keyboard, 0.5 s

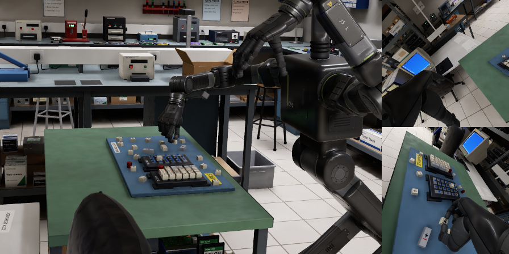R -43 542 1857, 0 100 1, -34 1 -94, 5, tips 18 32 107, 18 60 108, 7 45 62, -10 42 57, -22 42 51. L 168 177 1223, 0 100 0, 96 0 27, 96, tips 15 12 123, 21 -106 124, 4 -106 125, -13 -107 122, -28 -104 102. Base. Camera 589, 1 25 97, 100 -4 0

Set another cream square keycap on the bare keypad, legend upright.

R> d2 r9 s108 e34 x5 ring 0 1 -1 L> s1
